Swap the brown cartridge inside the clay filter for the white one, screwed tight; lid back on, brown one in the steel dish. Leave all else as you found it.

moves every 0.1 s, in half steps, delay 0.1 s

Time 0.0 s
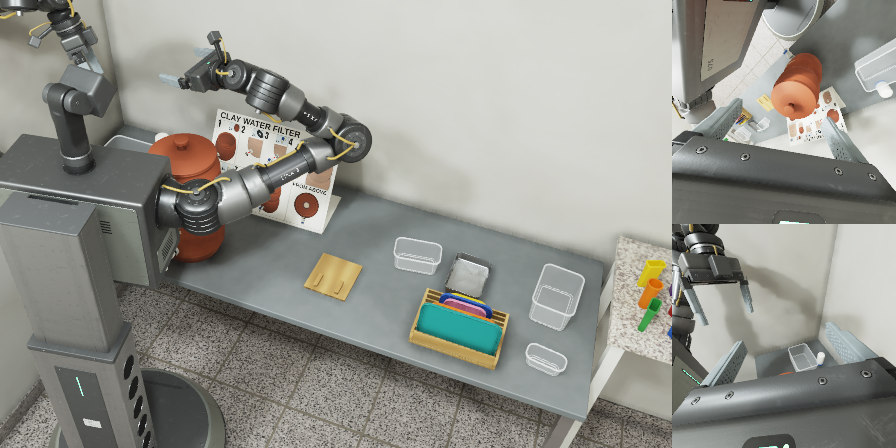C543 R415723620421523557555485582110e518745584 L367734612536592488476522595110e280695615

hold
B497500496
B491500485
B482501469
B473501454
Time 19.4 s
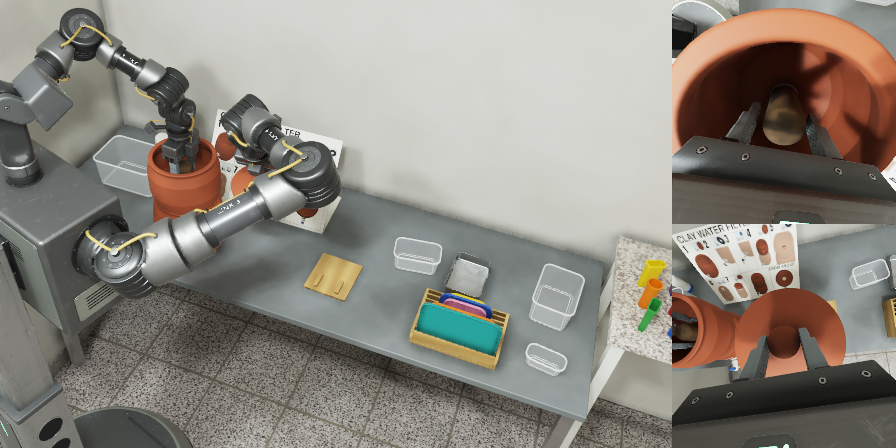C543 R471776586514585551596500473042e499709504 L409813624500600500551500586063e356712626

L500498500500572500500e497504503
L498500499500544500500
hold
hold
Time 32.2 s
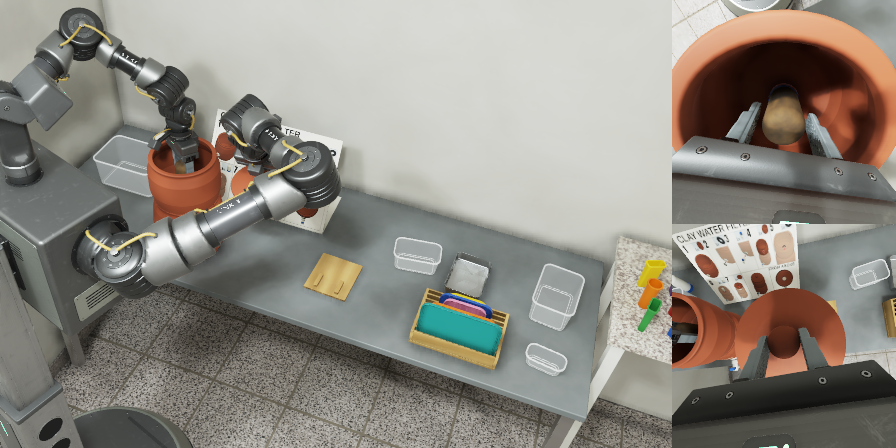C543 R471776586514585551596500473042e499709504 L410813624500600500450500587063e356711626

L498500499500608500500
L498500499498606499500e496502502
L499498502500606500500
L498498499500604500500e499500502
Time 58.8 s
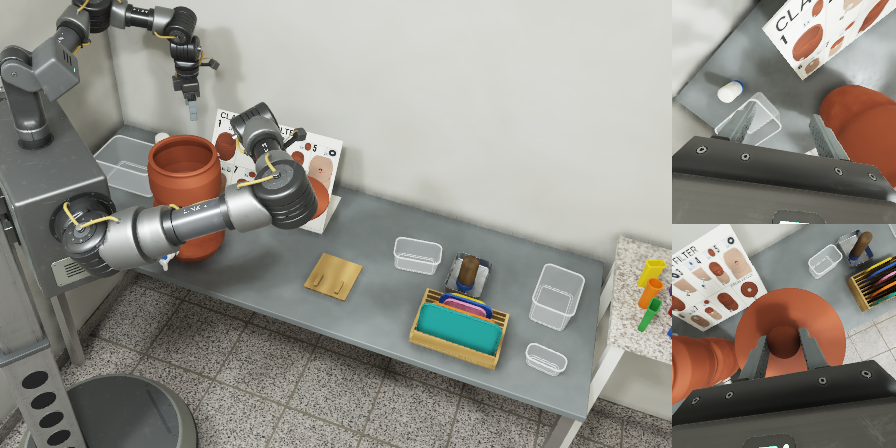C543 R486776580528585544585499447042e489709496 L397808694500600500536500407075e339721679

B500500519
R501498493 L504498495
hold
R501496496
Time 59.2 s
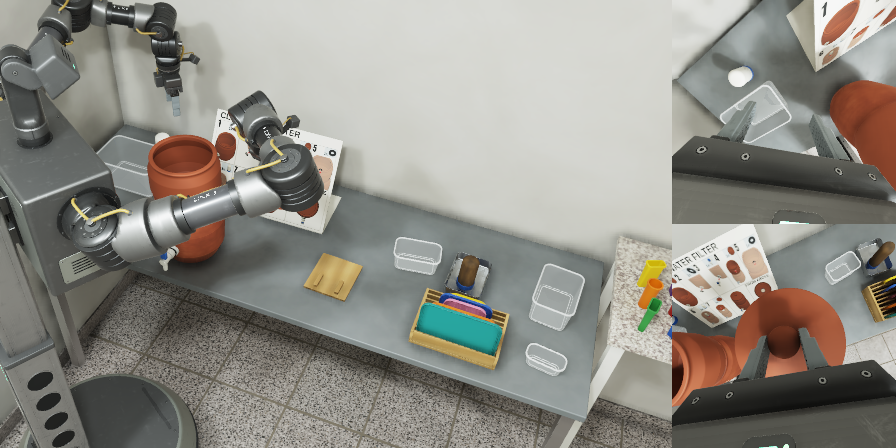C543 R483776587526585546587499451042e490709500 L390808696500600500541500409075e334721679

L500500500
hold
hold
hold
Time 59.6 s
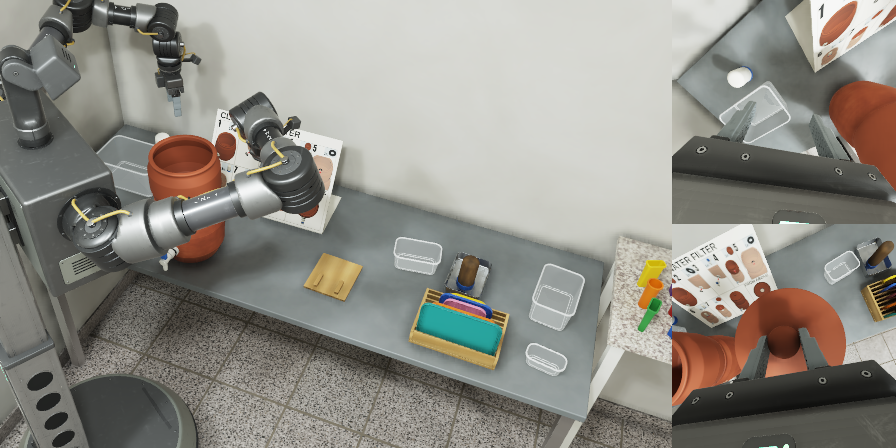C543 R483776586526585546587500451042e490709500 L390808696500600500541500409075e334721679

hold
L492512509500496500500
L482530524500490500500
L469550539500482500500
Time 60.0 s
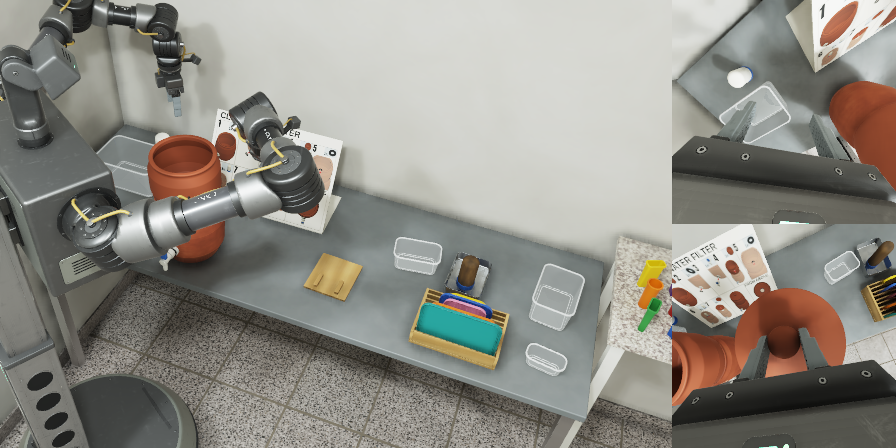C543 R484776586526585546587500451042e490709500 L390808696500600500542500409075e334722679

L462566551500478500500
L457576560500474500500
L454580563501472498500
L453582565501470498500
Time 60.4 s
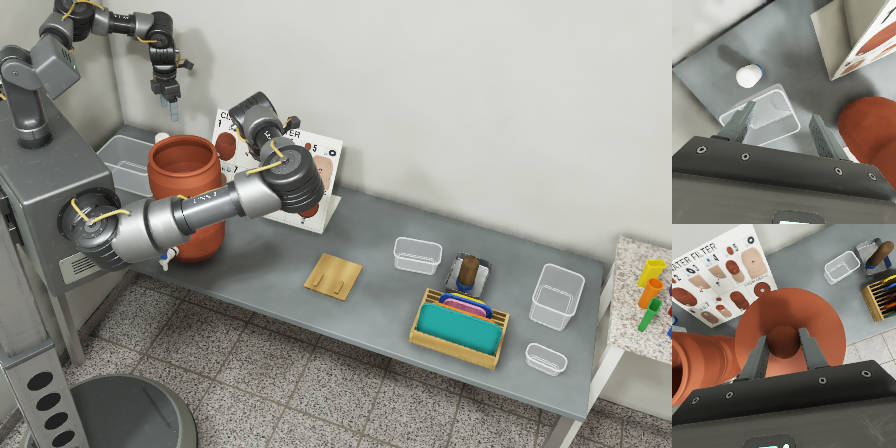C543 R483776586526585546587500451042e490709500 L383821706500600499555500416075e332730681

L453582565501472498500
L455578562500474500500
L459572557502476501500
L471556544503480500500
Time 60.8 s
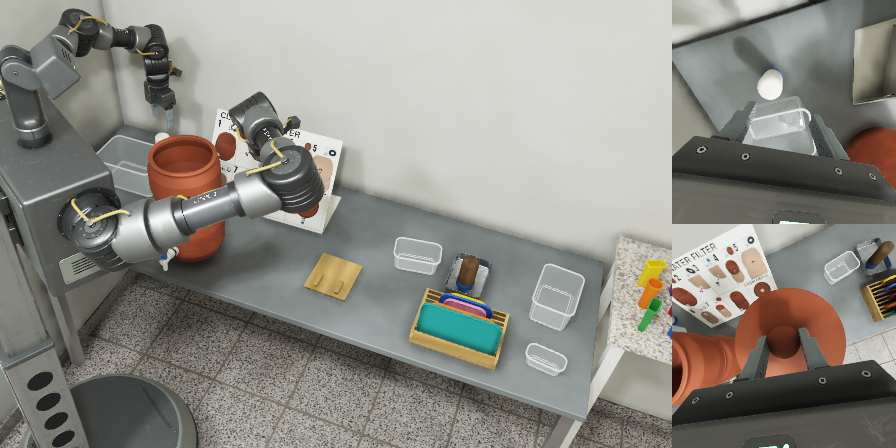C543 R483776586526585546587500451042e490709500 L373838720500600499570499429075e333742681

L477540530501486498500
L487520515501492498500
hold
hold
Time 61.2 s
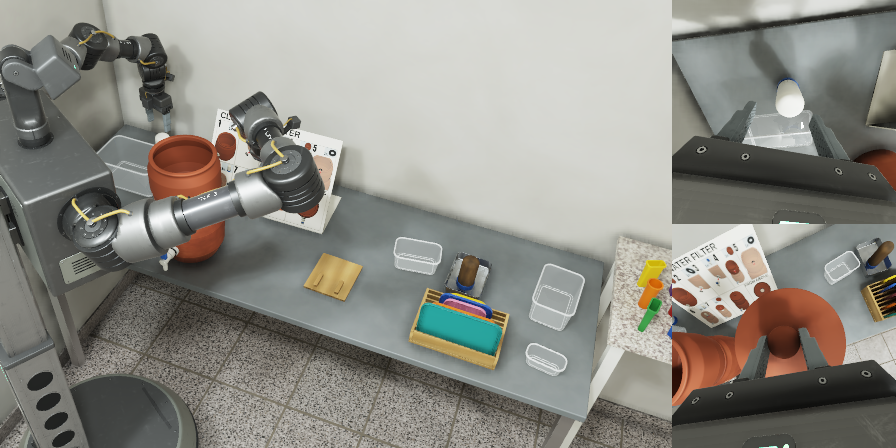C543 R483776586526585546587500451042e490709500 L368848727500600499578499437075e336751680

hold
hold
L506518492
L513538485e517518496
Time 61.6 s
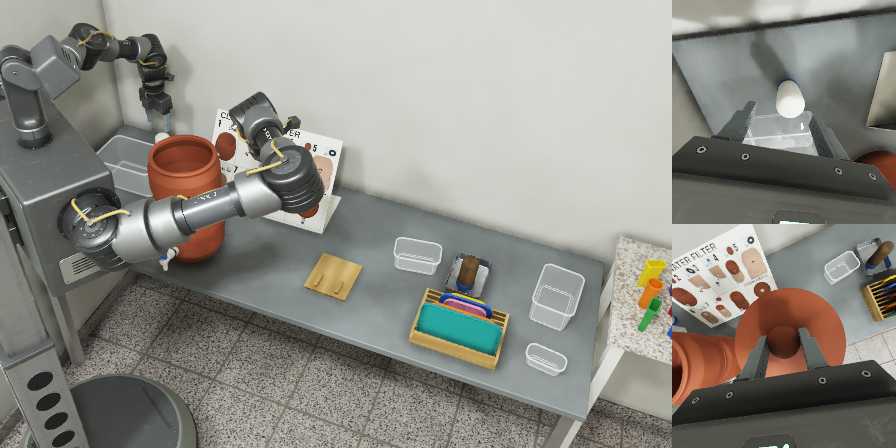C543 R483776586526585546587500451042e490709500 L369849726500600500578500437075e336751680

L512558486e525534492
L506570492e529550488
L501570496e527558486
L500552500500500500500e523546485
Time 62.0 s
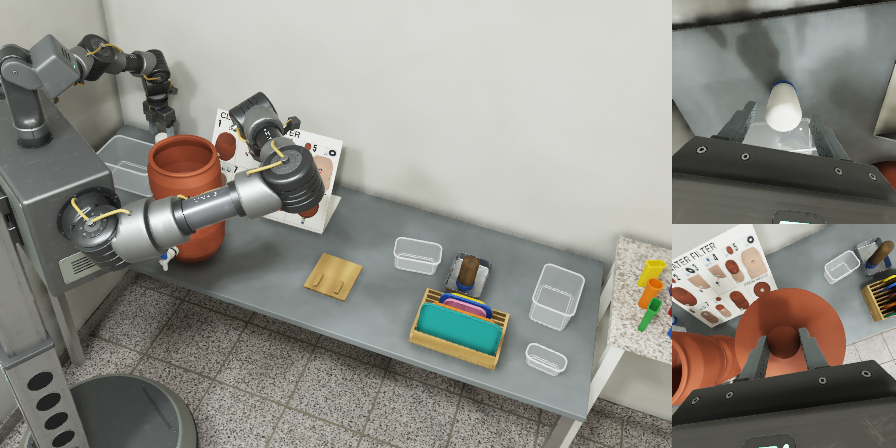C543 R484776586526585546587500451042e490709500 L370862724500600500578500437075e342761677

L499528502
hold
L500498500
hold
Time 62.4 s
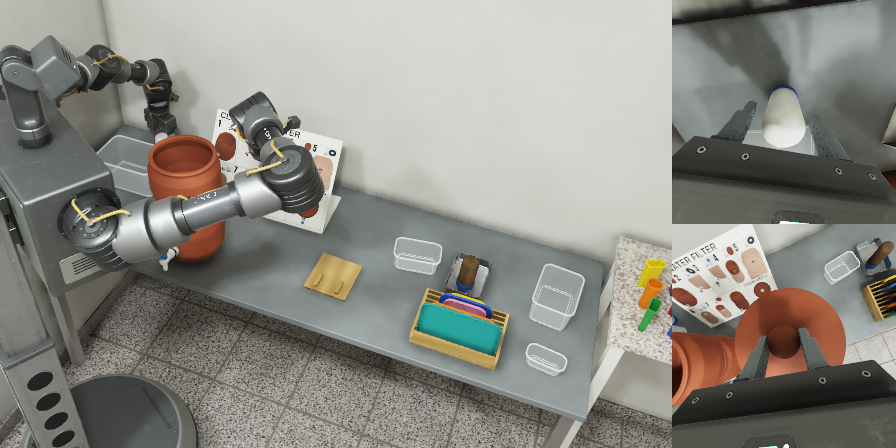C543 R483776586526585546587500451042e490709500 L370866724500600500578500437075e344764676

hold
L498500499500500500460
L498500499500500500460
L498498499500500500460
hold
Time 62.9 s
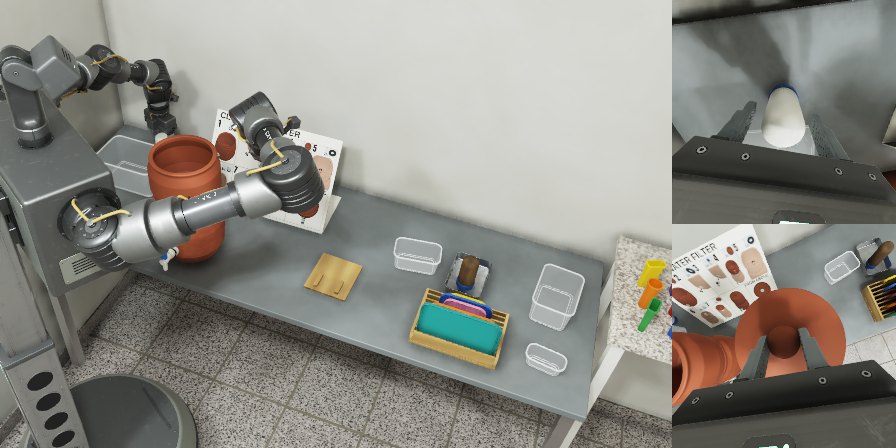C543 R483776586526585546587500451042e490709500 L370866724500600500578500437075e344764676

hold
hold
L500500500500500500460
L500500500500500500460
L500500500500500500490
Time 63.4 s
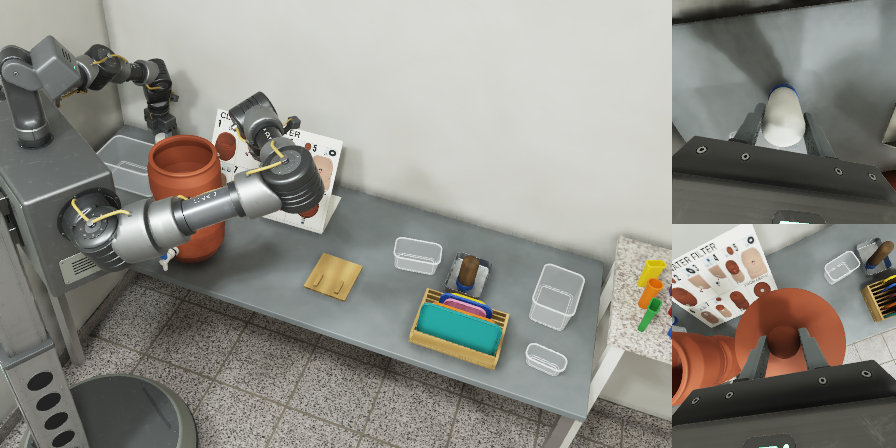C543 R483776586526585546587500451042e490709500 L370866724500600500578500437049e344764676

L500500500500500500490
L498486499500500500490
L498464499
L497432500
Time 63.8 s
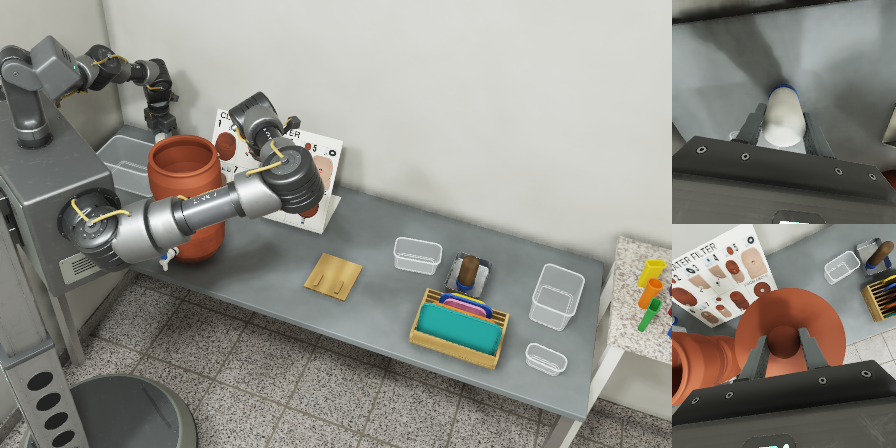C543 R484776586526585546587500451042e490709500 L370864724500600500578500437049e342761677

L498400499
L504382495501502498500
L512376489505504497500e450408515
Re499498502 L527380478514510493500e440412509
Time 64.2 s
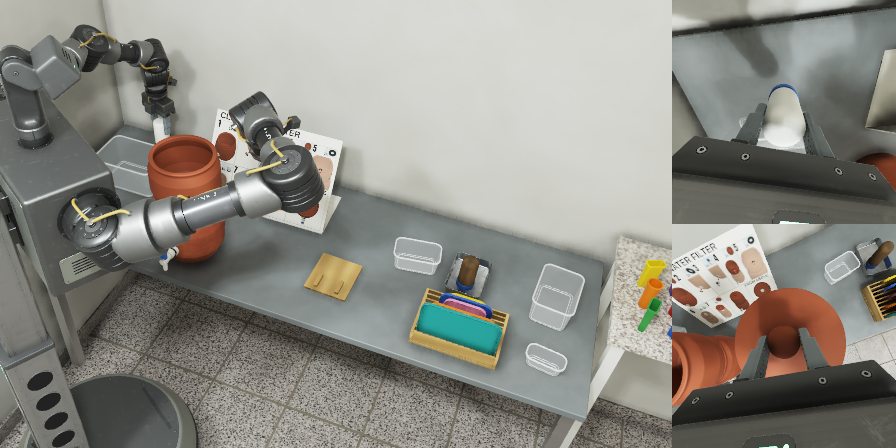C543 R483776586526585546587500451042e490709500 L371844724501600501577500437049e333745681

L548388462523518488500e434422504
L565398448530526483500e439442501
L575406440536528483500e457454498
L578410435534530484500e480456496
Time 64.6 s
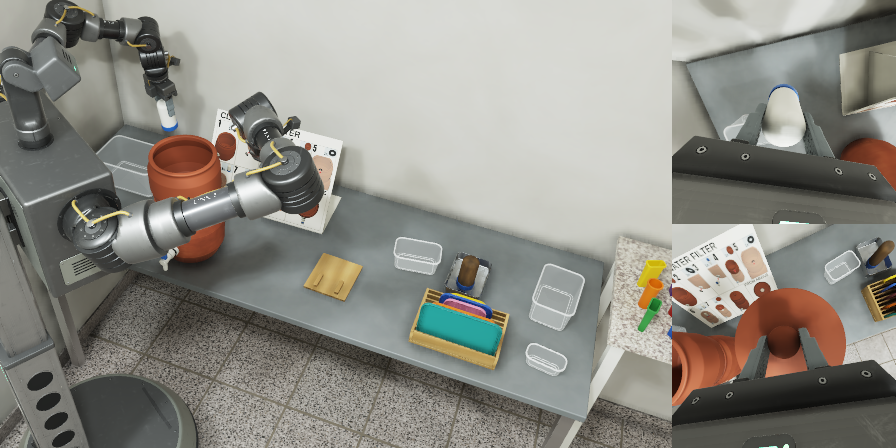C543 R483776586526585546587500451042e490709500 L381822716511598518568506427049e321731682

L576416429532532488500e500458494
L573414423526532491500e516458493
L564414418521530494500e526456491
L557412415515530497500e532448488
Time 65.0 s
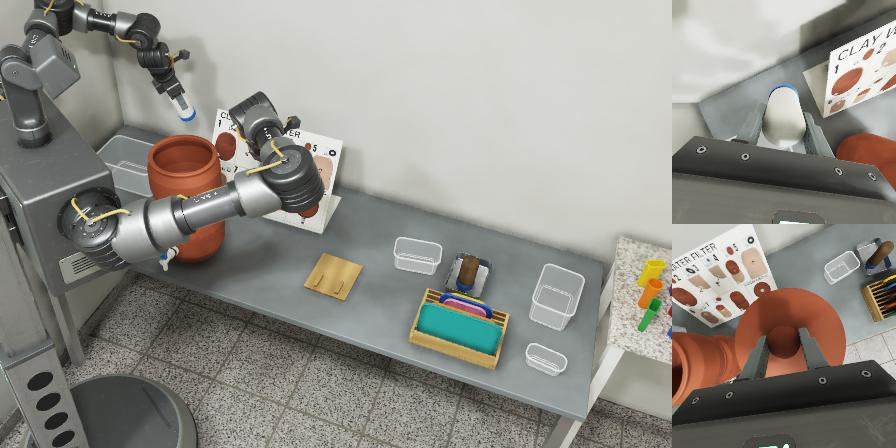C543 R483776586526585546587500451042e490709500 L395806704523591534554517417049e321725681

L554412412511532499500e536442483
L549412408508532499500e535440480
L543414406507532501500e536428473
L536416405506532502500e534416463
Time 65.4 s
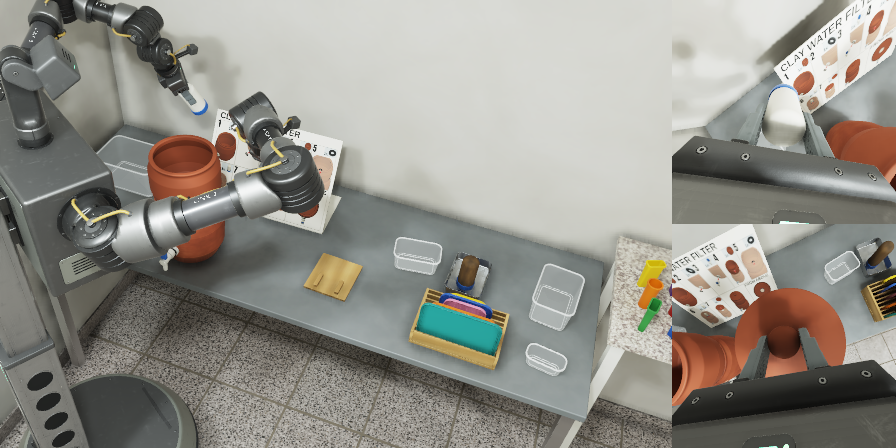C543 R483776586526585546587500451042e490709500 L408786683534587536532525409049e330709676

L530422402503532505500e534420460
L521440405499528510500e533440465
L512462408496526515500e536452467
L502486405491528523500e542448460
